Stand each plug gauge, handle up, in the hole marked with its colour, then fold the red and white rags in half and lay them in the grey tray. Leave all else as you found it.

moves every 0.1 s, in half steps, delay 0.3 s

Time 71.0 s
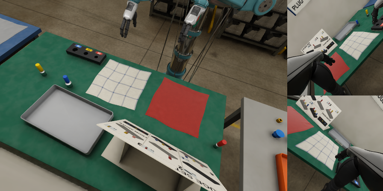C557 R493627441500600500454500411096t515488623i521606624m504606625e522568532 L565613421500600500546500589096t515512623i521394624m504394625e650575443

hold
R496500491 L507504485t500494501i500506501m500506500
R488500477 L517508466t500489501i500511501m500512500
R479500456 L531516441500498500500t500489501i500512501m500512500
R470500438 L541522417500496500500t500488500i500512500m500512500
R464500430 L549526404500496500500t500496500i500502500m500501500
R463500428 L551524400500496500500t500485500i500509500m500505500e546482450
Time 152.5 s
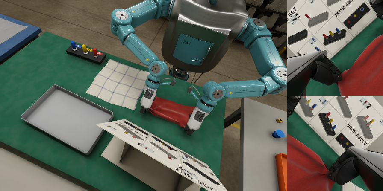C557 R521664335500600500459500409001t515531624i521545624m505549624e484600412 L570664313501600500541500591000t516463625i521450626m504449625e652608349

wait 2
L500498500
L500496500t500493497i500501499m500497499
L500494500t500507499i501487501m500487500
L500490500t499517500i500478500m500483501
L500474500t500519500m500481501
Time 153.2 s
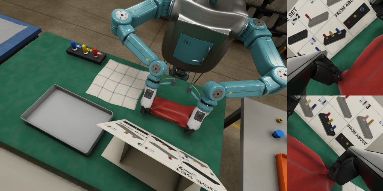C557 R521664335500600500459500409001t515531624i521545624m505549624e484600412 L570664313500600500541500591000t516463625i521450626m504449625e653608349

L503456505500496500500i500487499m500487500
L511452522500484500500t500505500
L520458538500472500500
L525476549500466500500
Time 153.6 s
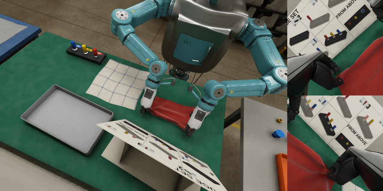C557 R521664335500600500459500409001t515531624i521545624m505549624e484600412 L570662313500600500541500591023t515473625i521434626m504435625e653607349

L527490552500464500500e497488500
L526498553502462499500
L526498553500462497500
L526498553500462497500
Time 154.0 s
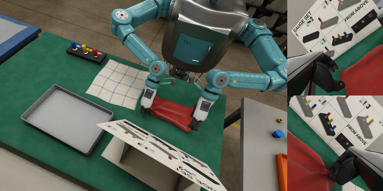C557 R521664335500600500459500409001t515531624i521545624m505549624e484600412 L574653320500600500525500597041t515481625i521426625m504425625e654603349

L527498555502464499500
L527500555502464499500e483492500
L524500551500464497500e476480500
L519500540500470497500e480478500
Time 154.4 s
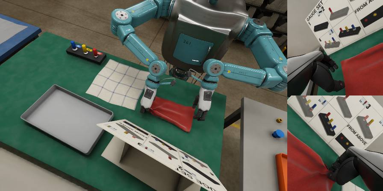C557 R521664335500600500459500409001t515531624i521545624m505549624e484600412 L579652331500600500498500600041t515481625i521426625m504425625e652603348

L515500528500480500500e490486500
L509500516500490500500e493492500
hold
hold
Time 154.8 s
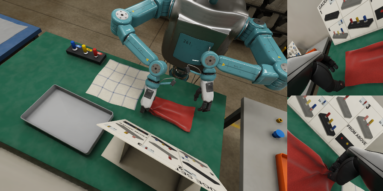C557 R521664335500600500459500409001t515531624i521545624m505549624e484600412 L585652342500600500474500596041t515481625i521426625m504425625e648600348

hold
hold
L495522496e493500500
L493546493e488498501
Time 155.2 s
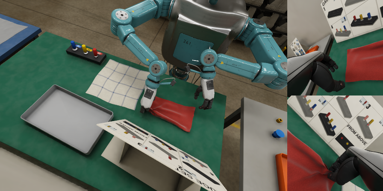C557 R521664335500600500459500409001t515531624i521545624m505549624e484600412 L586652343500600500469501595041t515481625i521426625m504425625e648599348

L494560495e484494502
L496560498500500500500e484502502
L500548500e493512500
L500530500
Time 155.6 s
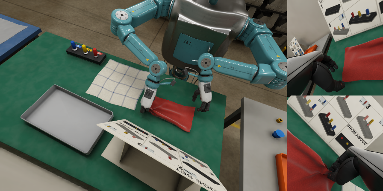C557 R521664335500600500459500409001t515531624i521545624m505549624e484600412 L585658343501600500469500595041t515481625i521426625m504425625e646599348

R500500500 L500514500
hold
hold
hold
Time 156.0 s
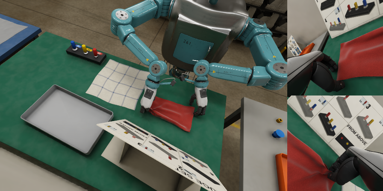C557 R521664335500600500459500409001t515531624i521545624m505549624e484600413 L584667342501600500469501595041t515481625i521426625m504425625e644600349

L499502498t500494500i500505500m500505500
L497502500
L497502500i500505500m500505500
Lt501493499i500505500m500505500
Li500505500m500505500
Lt501494500i500505500m500505500
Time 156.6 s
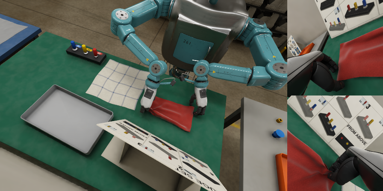C557 R521664335500600500459500409001t515531624i521545624m505549624e484600413 L584667343501600500469500595036t514480625i521429625m504429625e644601349

Lt501495500i500505500m500505500
Lt501496500i500506500m500505500
Lt500494500i500506500m500505500
Li500506500m500505500
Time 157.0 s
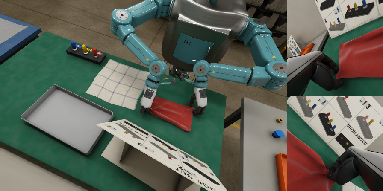C557 R521664335500600500459500409001t515531624i521545624m505549624e484600413 L584667342501600500469500595025t515474624i521434626m504435625e644601349

Lt500493500i500506500m500505500
Lt501492499i500506500m500505500
Lt501491499i500506500m500505500
Lt501491499i500507499m500505500
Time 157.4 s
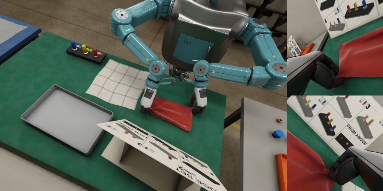C557 R521664335500600500459500409001t515531624i521545624m505549624e484600413 L584666343500600500469500595016t515472625i521441626m504441625e644601349

Lt500492499i500507498m500505500
Lt500492499m500505499
Lt500491499m500505500
Lt500491499
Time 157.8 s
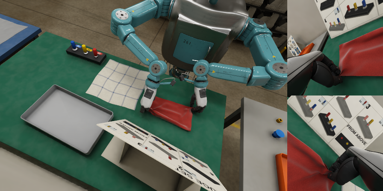C557 R521664335500600500459500409001t515531624i521545624m505549624e484600413 L584666343500600500469500595005t515467625i521448626m504447626e644601349

Lt500489499
Lt501490497m500502498
Lt501485495i499506498m500504497
Lt502482494i498509497m500505497
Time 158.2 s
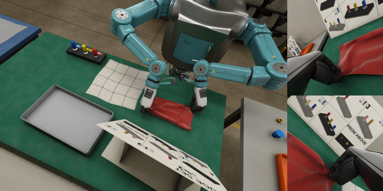C557 R521664336500600500459500409001t515531624i521545624m505549624e484600413 L584666343500600500469500595000t515465626i522450625m504452626e644601349

hold
hold
hold
hold
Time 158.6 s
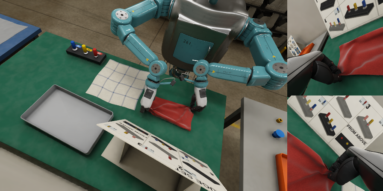C557 R521664335500600500459500409001t515531624i521545624m505549624e484600413 L584666342500600500469500595000t514464626i521450626m504452625e644601349

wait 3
L503490500
L503474500
L500460500e501462502
L500454500e498448504
L500458500e498458504
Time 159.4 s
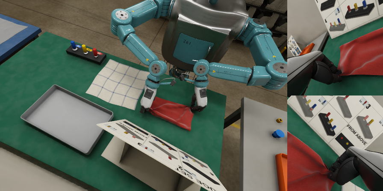C557 R521664335500600500459500409001t515531624i521545624m505549624e484600413 L584665342501600500469500595000t514464626i520450625m504452626e644600349

L500468500e500476503
L499482498
hold
hold
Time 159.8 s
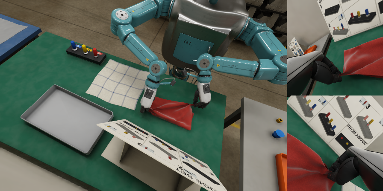C557 R521664335500600500459500409001t515531624i521545624m505549624e484600413 L584656343501600500469501595000t514464626i520450625m504452626e644592349

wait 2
R502486499 L501484494500502500500
R504468495 L502466489500504500500
R506446491 L502444482500506500500
R507432490e508462494 L501430477500510500500
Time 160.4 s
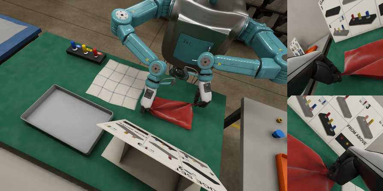C557 R521664335500600500459500409001t515531624i521545624m505549624e484600413 L584655342501600500469500595000t514464626i520450625m504452626e645591349

R509424489e509456496 L501420474500512500500
R509422489e509458499 L501418474500510500500
R508420487e514460495 L502416472500510500500
R508420487e515464494 L502418469500512500500
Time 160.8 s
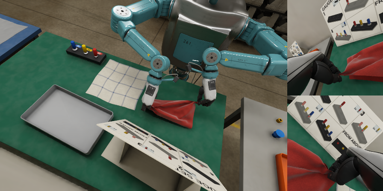C557 R522656334500600500459500409001t515531624i521545624m505549624e485595412 L584646339501600500473500596000t514464626i520450625m504452626e648585350

R510420486500498500500e515464497 L505424462498512501500
R510420483e521462492 L507428455496514501500
R512422479498498501500 L510436446496514501500
R515426472497498502500 L512444437493514500500
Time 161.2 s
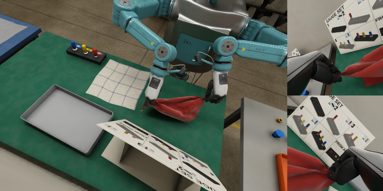C557 R524637331500600500459500409001t515531624i521545624m505549624e488587411 L585626333501600500482500598000t514464626i520450625m504452626e653577352

R517428466492498503500 L513452429491514501500e520486508
R518432460491498504500 L517458427490516500500
R522438455491496504500 L518460426490516500500
R524442451491496504500 L517464424491514501500
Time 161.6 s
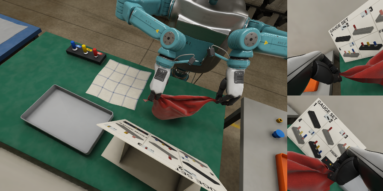C557 R527621327499600499460499408001t515531624i521545624m505549624e493579409 L586613321500600497492503600000t514464626i520450625m504452626e657573354

R521446450491496504500 L517466427491514501500
R519450457490498503500 L514468434490514500500
R514462468490498503500 L512474447493510500500
R510474476492498503500 L507482465494506499500
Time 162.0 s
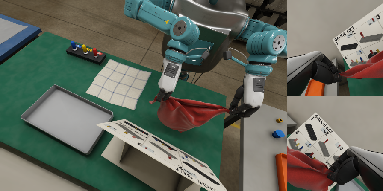C557 R531607317497600493463492408001t515531624i521545624m505549624e503575404 L590604305499600491503510600000t514464626i520450625m504452626e660572355

L503492483496504501500
R502496496
hold
hold
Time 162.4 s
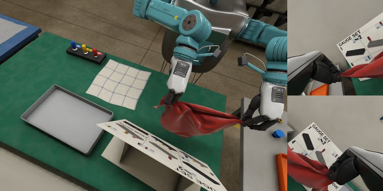C557 R534599310495599487464486408001t515531624i521545624m505549624e511573401 L592598294499599486511514598000t514464626i520450625m504452626e660573355

hold
hold
hold
hold
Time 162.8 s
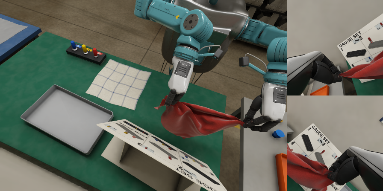C557 R534598309495599486465485408001t515531624i521545624m505549624e512572401 L592598293498599485512515598000t514464626i520450625m504452626e661573355

hold
hold
hold
hold
